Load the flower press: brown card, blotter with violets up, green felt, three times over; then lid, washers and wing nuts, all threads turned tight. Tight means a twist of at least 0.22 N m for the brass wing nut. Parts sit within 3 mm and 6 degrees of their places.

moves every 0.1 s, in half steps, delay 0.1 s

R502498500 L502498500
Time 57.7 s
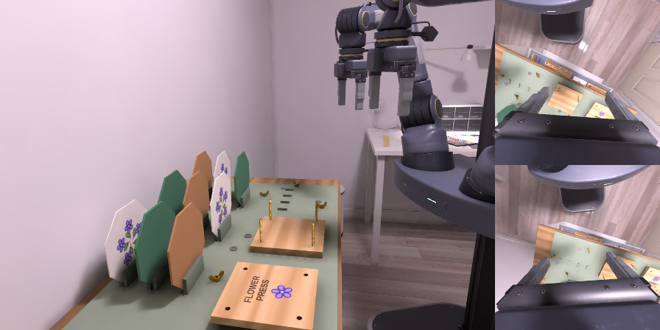C516 R574533505500600500514500401110e628465561 L574527438500600500514500401110e651466421

B501503498
B505509494
R502500500 L502500500 B510518488
B516528481
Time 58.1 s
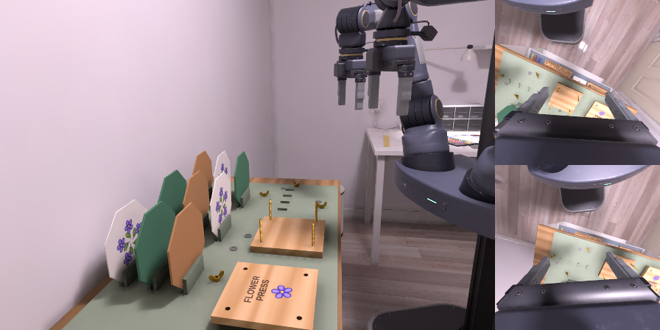C516 R573533504500600500512500401110e627465558 L572527436500600500512500401110e648466417

B520537475
B525545470
B528550466
B531554462
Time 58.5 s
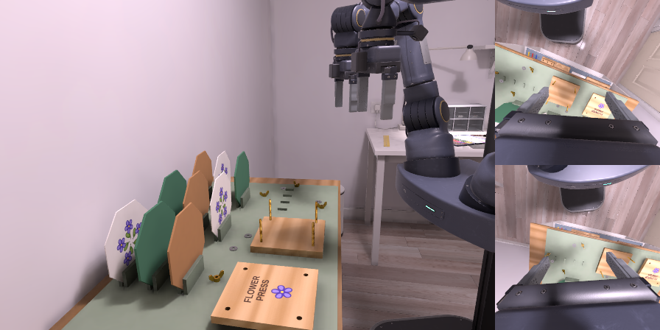C516 R567533494500600500505500400110e626465547 L562527427500600500505500400110e638466405

B533557460
B536561457
B536562458
B535562458
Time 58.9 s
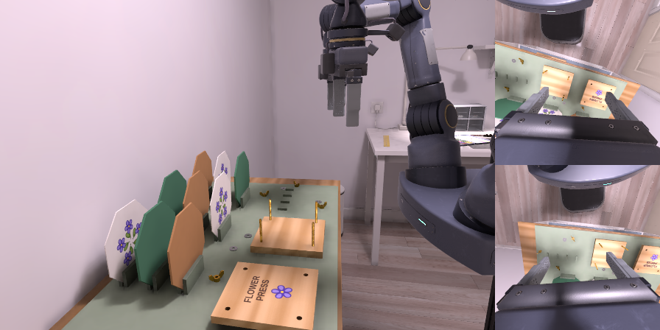C516 R556533481500600500493500400110e621465527 L543527414500600500494500400110e617466385

B533559460
B531554463
B528549466
B524542470
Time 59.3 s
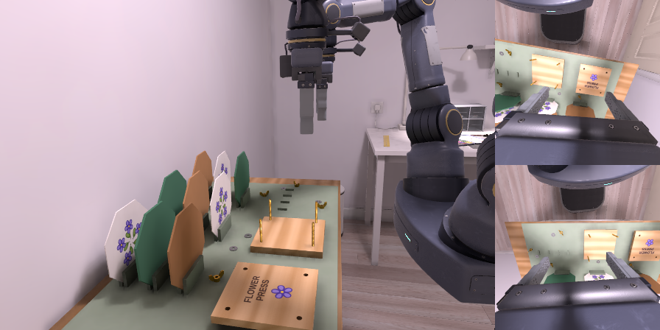C516 R544533468500600500482500402110e614465506 L524527403500600500482500402110e594466365

B519535476
B515527481
B509517488
B504508495
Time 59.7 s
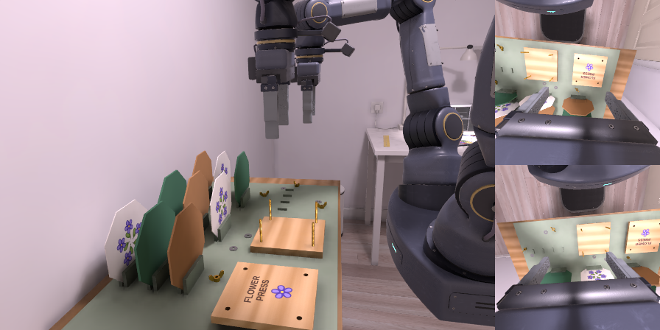C516 R536533461500600500476500403110e608465494 L512528398500600500476500403110e578466355

hold
hold
hold
hold
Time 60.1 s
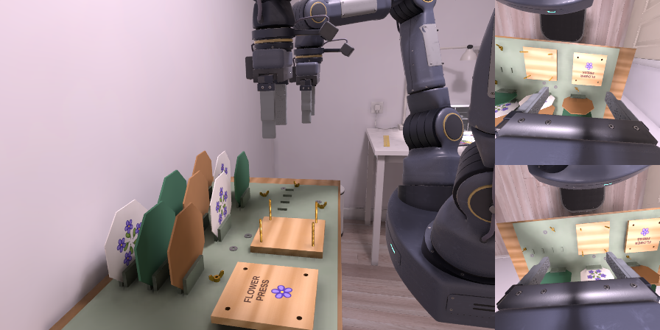C516 R536533461500600500475500403110e607465492 L511527398500600500475500403110e576466353

hold
hold
hold
R502496500 L502494500
R502482500e500484500 L502482500e500484500
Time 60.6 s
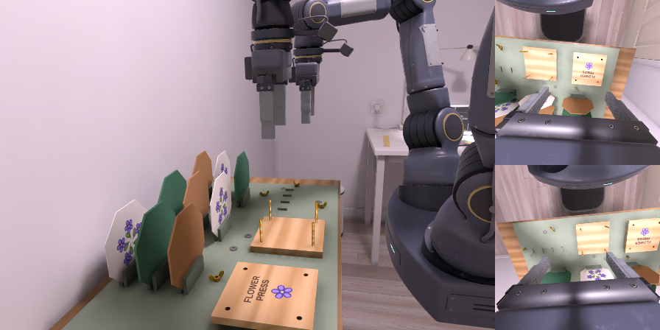C516 R536533461500600500475500403110e607465492 L511527398500600500476500403110e575466353

R502464500e500466500 L502466500e500466500
R502452500e500454500 L502452500e500454500
R502448500e500456500 L504448500e500456500
R502448500e500456500 L502448500e500456500
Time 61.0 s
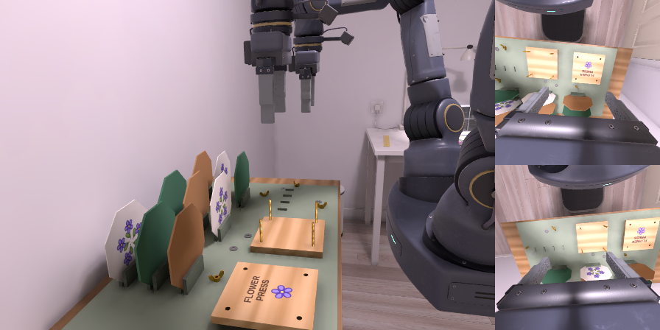C516 R536526461500600500475500403110e607459492 L511520398500600500476500403110e575460353

R502458500e500456500 L502458500e498456500
R502476500e498464500 L502476500e498464502
hold
hold
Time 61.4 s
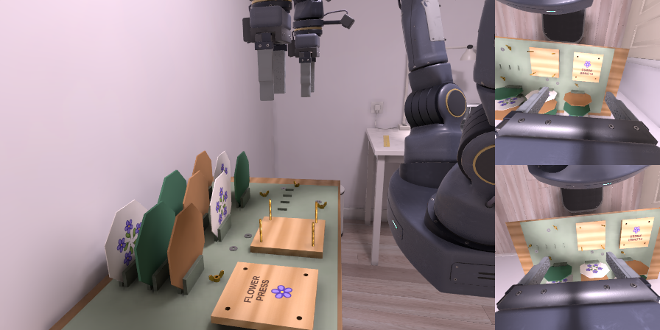C516 R536518461500600500475500403110e607450492 L511513398500600500476500403110e575451354

hold
hold
hold
R494500498500494500500 L496500502500506500500
R482504499500486502460 L486504503502514502460
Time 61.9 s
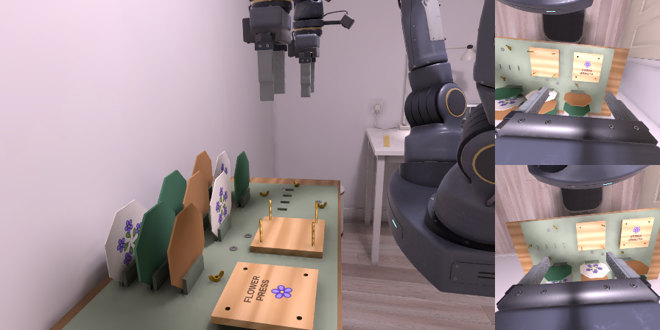C516 R536518461500600500476500403110e606450492 L511513398500600500475500403110e575451354

R462510496498472502460 L468512504502528502460
R444518495496460504460 L456522504504540502460
R427530492496450504500 L444536505504550502460
R419538490496444506500 L438546505506556504460
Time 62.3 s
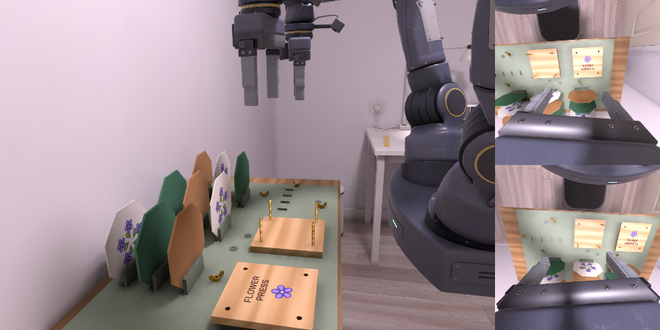C516 R528521460499600499493499400110e601451491 L505515399500600502458501409091e571452356

R417546489496440508460 L436556508506560506460
R419552488496438508460 L438560507506562506468
R423556490496440506461 L442566507506562504500
R425560490496440506500 L442570505506560504500
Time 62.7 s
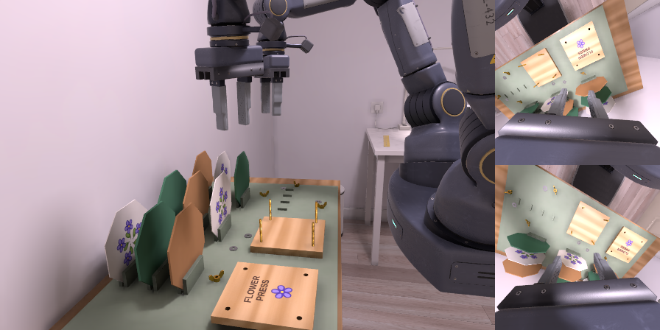C516 R511530458496600495535497406055e585455488 L492527400499600506425503434033e560455359

R427564492496440508500 L444574507506560506500
R432564494496438508500 L446574507506560506500
R436564496496440506500 L450572507504560506500
R438564497496440506500 L450572507504562504500
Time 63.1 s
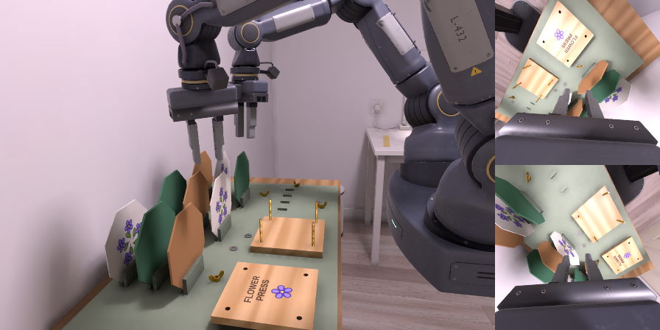C516 R495543457495599491571497430030e569464488 L480542402500599511404503472030e547462361

R446560499496444506500 L452564509506558504500
R456548502496450506500 L461552510506550504500
R470534504498462506500 L474536507504536504500
R482522503498474504500 L484522505502524504500
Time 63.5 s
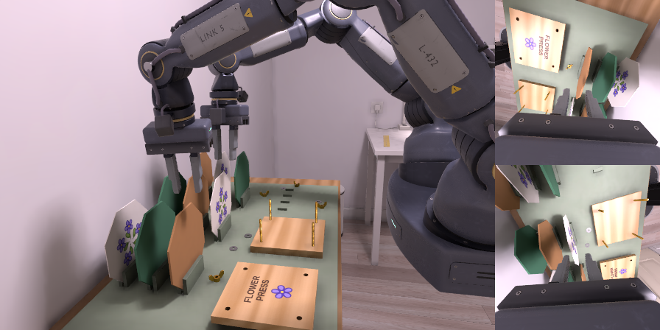C516 R483556457497599486593498464030e557476489 L469556403503599514401502513030e534472362

R492510502500486504500 L492510502500512502500
hold
hold
hold
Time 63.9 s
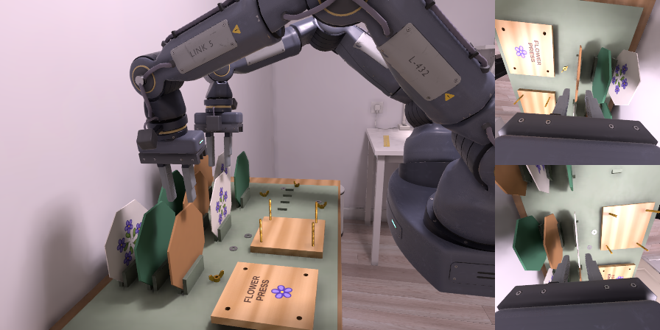C516 R480559457496599486597500476030e554479490 L467559404504599514403501524030e531475363

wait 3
L504496500
R504498502
L504496502
L504498502
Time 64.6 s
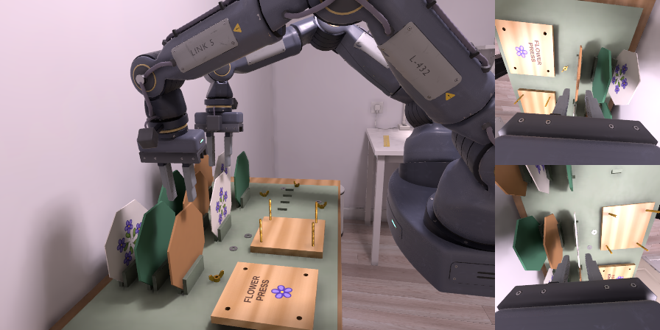C516 R481559457496599486597500476030e554479490 L467559404504599514403500524030e531475363

hold
R504498500
hold
hold
hold
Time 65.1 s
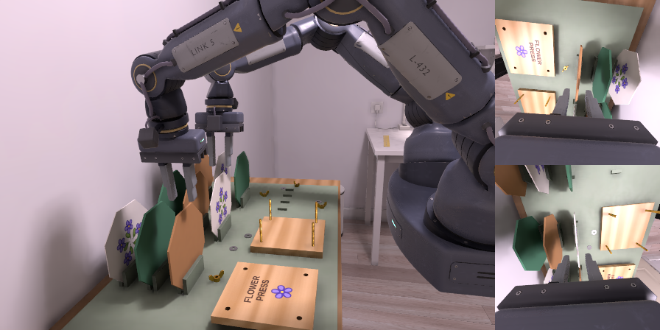C516 R481559457496599486597500476030e555479490 L467559404504599514403500524030e532475363

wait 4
L502504500
L502512502
L502526502
L502534504
L502530504500502500500
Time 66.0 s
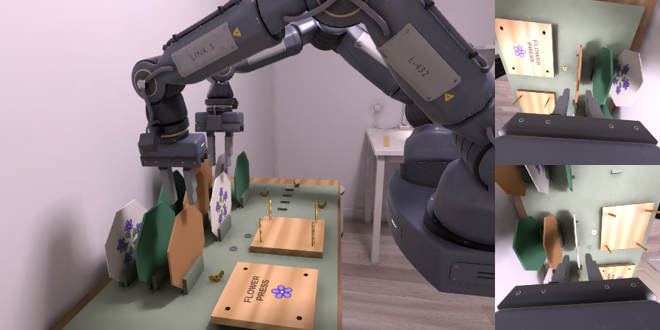C516 R481559457496599486597500476030e555479490 L467563404504599514403500524030e530477363

L504522502
L502510500
L502502500500500502470
hold
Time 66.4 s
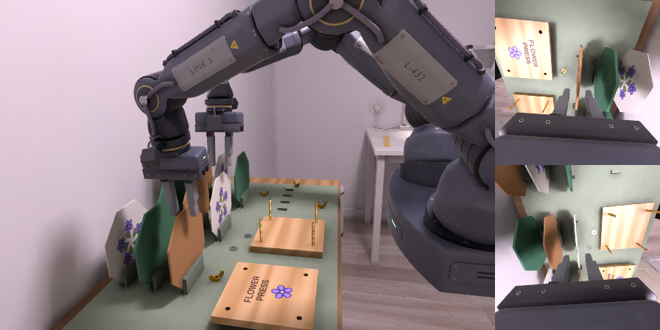C516 R481559457496599486597500476030e555479490 L467567405504599514403501525030e529478363

hold
hold
hold
hold
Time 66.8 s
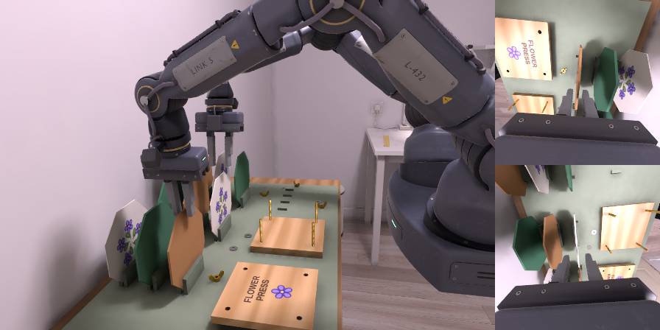C516 R481559457496599486597500476030e555479490 L467567405504599515403500525004e529478363

L502496502
L502490502
L502478500
L504460500500498500500
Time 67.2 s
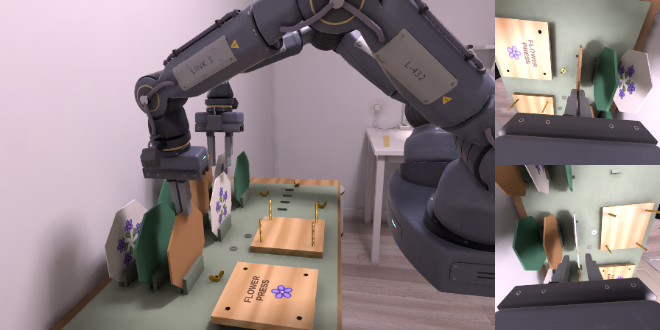C516 R481559457496599486597500476030e555479490 L467566405504599514403500525003e530477363

L506448500502496498500
L518448501506492492500
L530456500509484483500
L548470501515472475500
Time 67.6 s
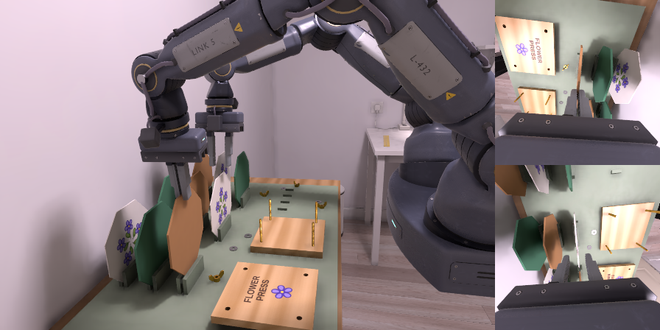C516 R481559457496599486597500476030e555479490 L469557405506598517402503521003e533474361

L560478503518464469500
R502498500 L570486506520460465500
L575490512522458463500
L579498520524458463500
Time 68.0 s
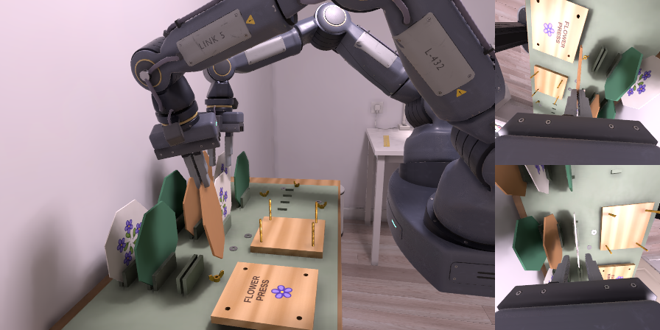C516 R481559457496599486597500476030e555479490 L479553405519593531402520500003e536472357

L577502524524458463500
L578508526522456463500
L572512528522458463500
L572516532522458463500
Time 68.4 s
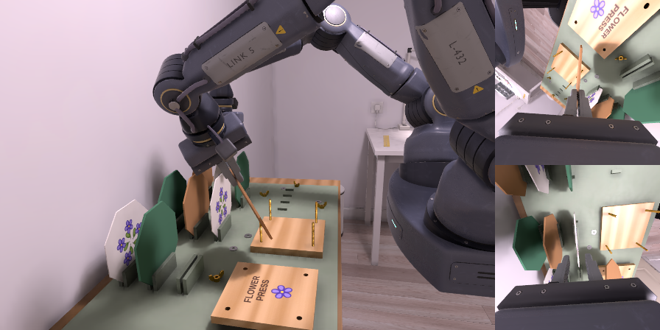C516 R481559457496599486597500476030e554479490 L495553409530580553415547477003e541470350

L566520534522458463500
L560526537522456463500
L554530537524456463500
L548534537522458465500
